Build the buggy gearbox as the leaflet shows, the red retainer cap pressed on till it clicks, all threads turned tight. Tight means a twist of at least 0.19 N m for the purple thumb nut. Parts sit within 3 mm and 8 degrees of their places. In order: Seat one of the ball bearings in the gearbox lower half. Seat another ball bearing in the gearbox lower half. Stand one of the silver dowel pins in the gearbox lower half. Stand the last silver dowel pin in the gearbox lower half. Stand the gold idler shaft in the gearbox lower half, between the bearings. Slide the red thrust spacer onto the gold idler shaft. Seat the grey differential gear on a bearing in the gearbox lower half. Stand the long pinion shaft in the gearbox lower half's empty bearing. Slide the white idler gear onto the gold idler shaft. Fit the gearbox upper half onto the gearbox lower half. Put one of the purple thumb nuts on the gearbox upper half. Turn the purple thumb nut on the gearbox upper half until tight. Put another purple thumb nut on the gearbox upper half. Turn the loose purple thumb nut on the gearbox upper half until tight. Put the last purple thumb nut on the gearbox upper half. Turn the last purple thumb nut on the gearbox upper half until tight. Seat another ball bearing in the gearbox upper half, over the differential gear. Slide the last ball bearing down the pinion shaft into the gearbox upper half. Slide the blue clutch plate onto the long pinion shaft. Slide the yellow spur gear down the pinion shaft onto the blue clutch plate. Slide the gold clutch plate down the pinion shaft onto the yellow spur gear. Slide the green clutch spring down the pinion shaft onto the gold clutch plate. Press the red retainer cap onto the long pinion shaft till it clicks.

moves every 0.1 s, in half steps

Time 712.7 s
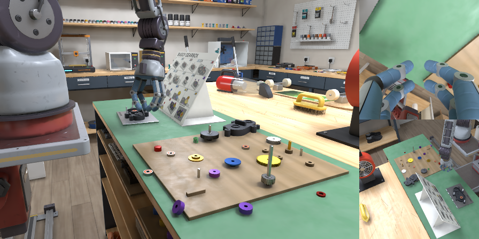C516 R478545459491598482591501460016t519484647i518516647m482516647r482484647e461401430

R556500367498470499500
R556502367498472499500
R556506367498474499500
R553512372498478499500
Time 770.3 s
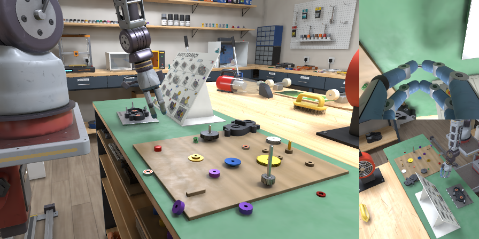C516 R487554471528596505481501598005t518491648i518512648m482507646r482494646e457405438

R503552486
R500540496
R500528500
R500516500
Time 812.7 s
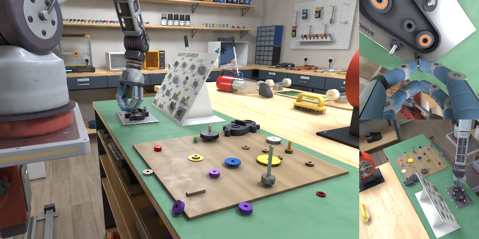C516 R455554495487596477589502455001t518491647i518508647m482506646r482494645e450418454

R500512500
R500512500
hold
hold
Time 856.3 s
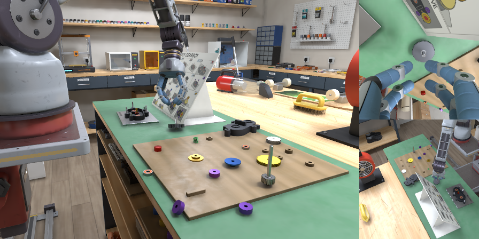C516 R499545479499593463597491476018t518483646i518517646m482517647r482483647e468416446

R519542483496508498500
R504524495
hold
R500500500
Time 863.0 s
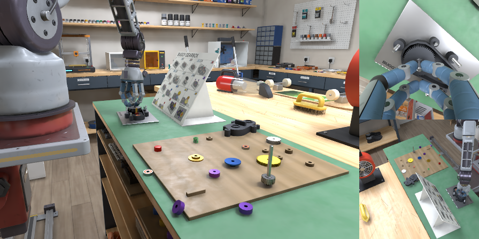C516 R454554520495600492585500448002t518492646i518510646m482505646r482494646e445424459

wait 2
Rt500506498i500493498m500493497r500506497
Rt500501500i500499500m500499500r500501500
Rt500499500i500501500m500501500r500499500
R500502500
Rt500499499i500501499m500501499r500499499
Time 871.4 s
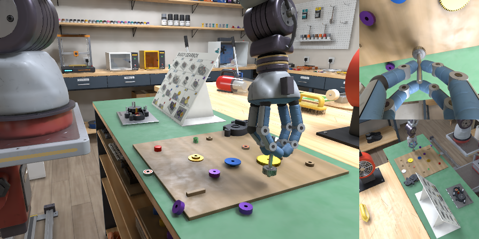C516 R552546370506597475597500524002t519492646i518510647m482505646r482494645e499404381

R494482508i500484493m500487494
R485466522t500511495
R467462549
R448468575
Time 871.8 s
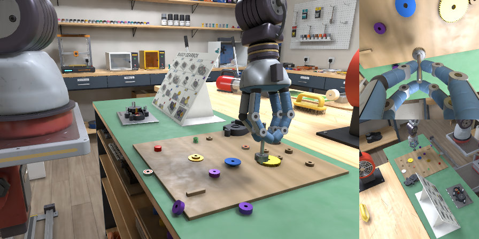C516 R548540377506596475597500524002t519492646i518510647m482505645r482494645e494400383

R433476597
R426484606
R422492611
R422496611502500501500
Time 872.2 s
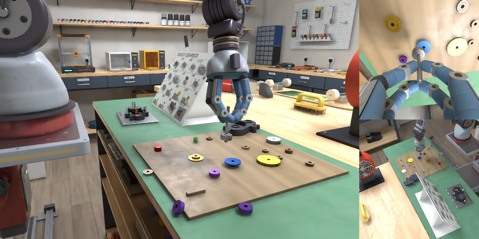C516 R534536397507596474597500524002t519492646i518510647m482505645r482494645e484396395

R422498611
R422500611
R423500614
R423500614
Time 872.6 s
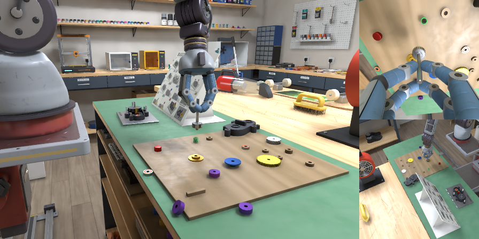C516 R516536423507596475597499525002t519492646i518510647m482505645r482494645e475394407

R423500614
R424502612
R425502613
R423500614
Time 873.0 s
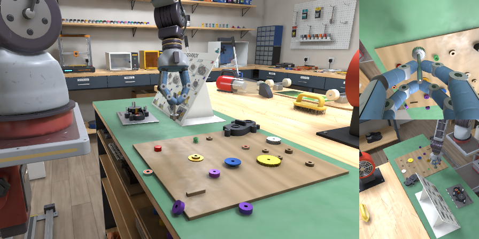C516 R500536447507597475597499525002t519492646i518510647m482505645r482494645e466396420

R423500614502502501500
R424500615
R424502615
R424504615
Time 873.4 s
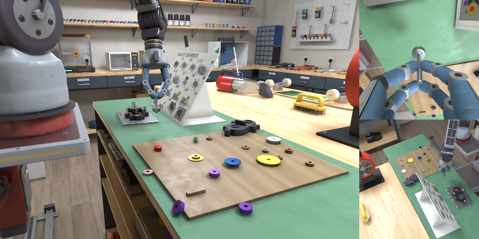C516 R483536471507597475597499524002t519492646i518510647m482505645r482494645e457400432

R423506614
R425510613
R430518604
R439524588
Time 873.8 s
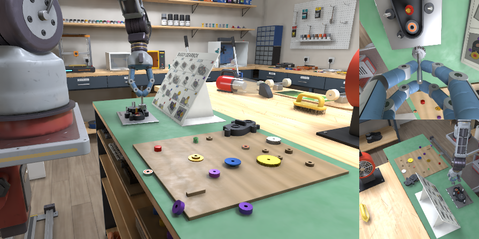C516 R468539493507597475597499524002t519492646i518510647m482505645r482494645e449408445

R460530560
R477532533
R491522514
R497508505
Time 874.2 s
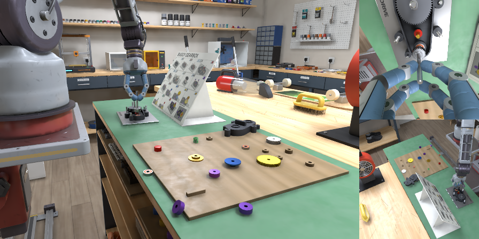C516 R463544500506597475597500524002t519492646i518510647m482505645r482494645e446415452

hold
hold
R502506501
R504512502
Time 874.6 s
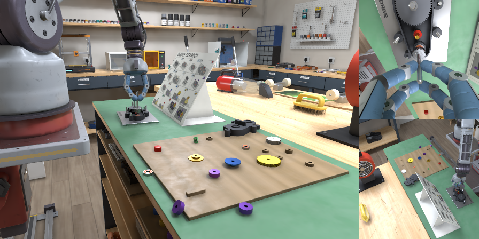C516 R464545500506597476597500524002t519492646i518510647m482505645r482494645e446415452

R504514502
R502510501
R500506500
hold
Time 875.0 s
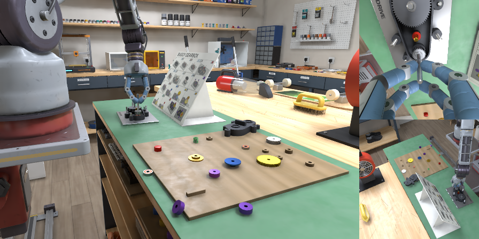C516 R464547500506597476597500524002t519492646i518510647m482505645r482494645e447417453

hold
hold
R500502500
R501504498
R501504498
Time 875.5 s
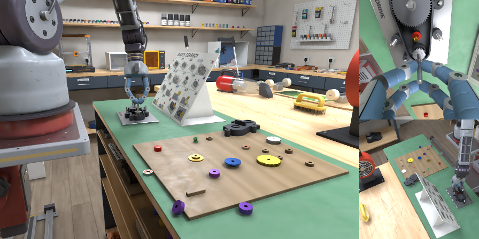C516 R464548500506597476597500524002t519492646i518510647m482505645r482494645e447417453

R500502500
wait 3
Rt500505498i500492497m500494497r500506497
Rt500501500i500499500m500499500r500501500
Rt500499500i500501500m500501500r500499500
R500502500
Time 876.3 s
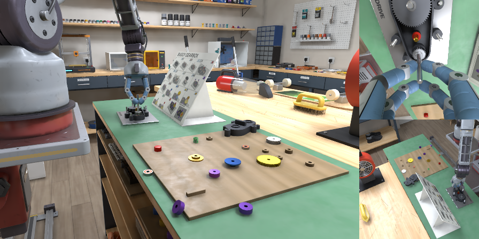C516 R464548500506597476597500524004t519491647i518511647m482506646r482493646e447417454

Rt500499499i500501499m500501499r500499499
hold
Rt500495500i500505500m500505500r500496500
Rt500491500i500508500m500510501r500491501
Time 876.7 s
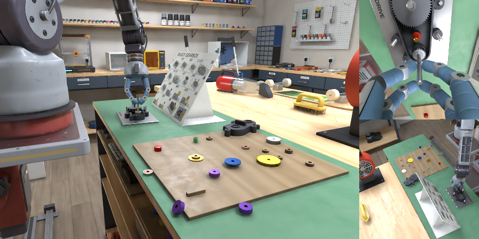C516 R464548500506597476597500524008t519489646i518513646m482508645r482491645e447417454

Rt500489500i500510500m500514501r500488501
Rt500489500i500511500m500514501r500487501
Ri500507500
Rm500506500r500494500
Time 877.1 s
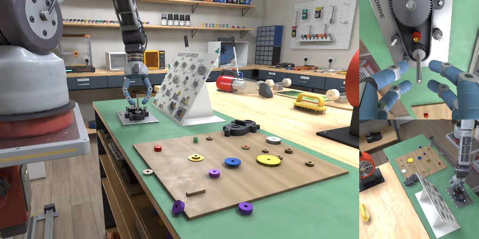C516 R464548500506597476597500524033t519475646i518524647m482523647r482477646e447417454

Rr500497500
hold
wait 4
R500488500
R500468500
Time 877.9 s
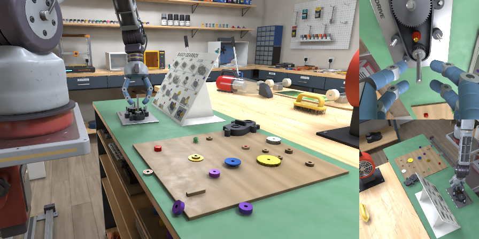C516 R464547500506597476597500524035t519474646i518525647m482526646r482475646e447417453

R512450493500496500500
R536444480500488500500
R568454462500474500500
R597474447499460502500
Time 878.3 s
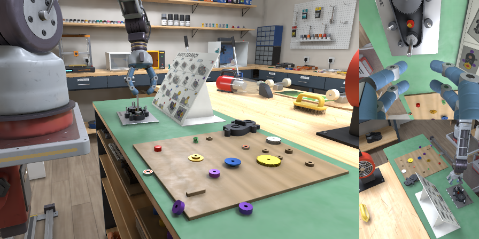C516 R471537496509597477594500533035t519474646i518525647m482526646r482475646e449410446

R616490439498446499500
R623496435498438499500
R623498435500430500500
R622500437500424500500
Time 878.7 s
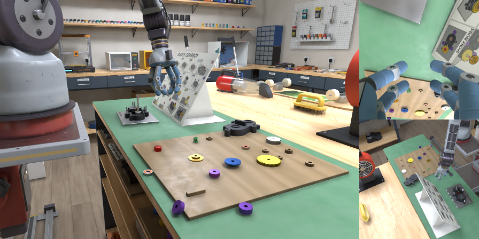C516 R497536483517597482572500570035t519474646i518525647m482526646r482475646e459405437

R621500439501420498500
R620500440501418498500
R615500442501418498500
R605498449501422498500
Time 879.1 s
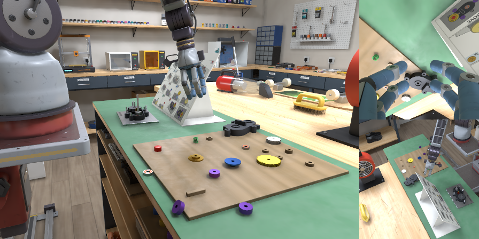C516 R519536472524597493529500596035t519474646i518525647m482526646r482475646e470402426

R597500451501428498500
R588500456499436497500
R579500461499442497500
R576500463501444498500
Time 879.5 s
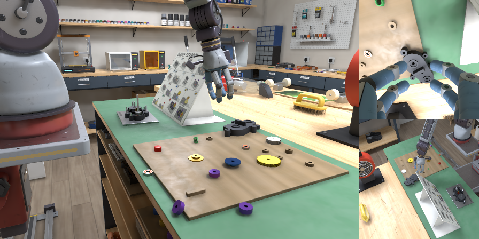C516 R539536462525597505479500598035t519474646i518525647m482526646r482475646e480402418

R575502461500446500500
R575502461500448500500
R576504459501448498500
R583512453501446498500
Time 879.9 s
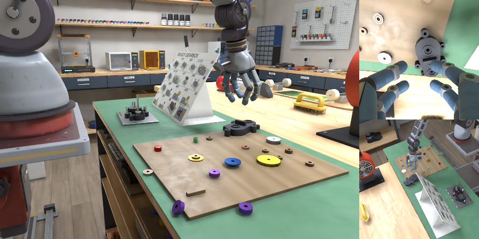C516 R556536453520597516440499580035t519474646i518525647m482526646r482475646e490405410

R592520449499444497500
R589534450500448500500
R577548455500454500500
R555556469501464498500
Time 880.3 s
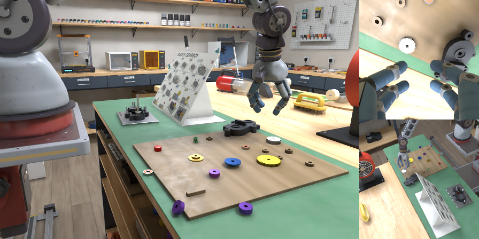C516 R574543443513597522415499553035t519474646i518525647m482526646r482475646e504415404

R528552483501476498500
R510534494499488497500
R504516497498496499500
hold
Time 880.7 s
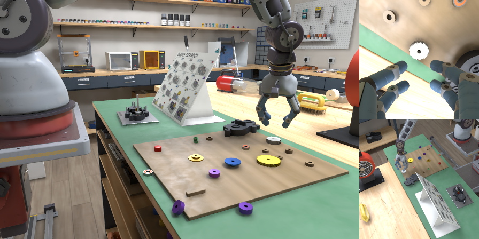C516 R578550441511597523410500543035t519474646i518525647m482526646r482475646e510421404

hold
R497510501
R497524501
R498536499
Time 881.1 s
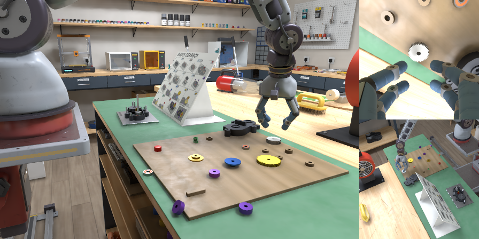C516 R578553441511597523410500543035t519474646i518525647m482526646r482475646e511423404

R500538500
R500534500
R500526500
hold
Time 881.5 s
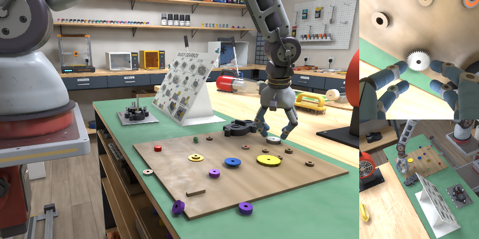C516 R578560441511597523410500543035t519474646i518525647m482526646r482475646e514427405

R500504500
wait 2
Rt500501500i500498500m500499500r500501500
Rt500505500i500495500m500495500r500505500
Rt500508500i500492500m500492500r500508500
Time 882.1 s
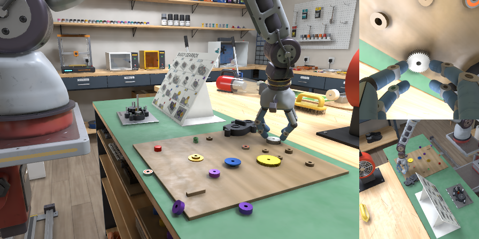C516 R578560441511597523410500543032t519476646i518524647m482524646r482476646e514427405

Rt500510500i500490500m500489500r500511500
Rt500504500i500495500m500495500r500505500
R500502500i500499500m500495500r500505500
Rt500503499i500494498m500497499r500503499
Rt500508497i500487495m500491496r500509496
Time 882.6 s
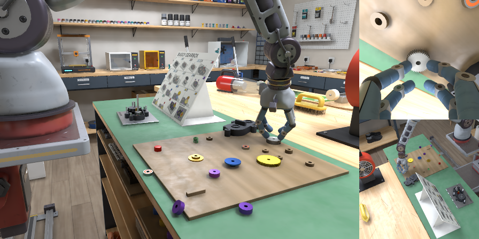C516 R578560441511597523410500543022t519482647i518520647m482515646r482486646e514427405

Rt500512496i500481493m500486494r500514494
Rt500513495
Rm500493497r500507497
Rm500495498r500505498
R500500500
hold
R500498500
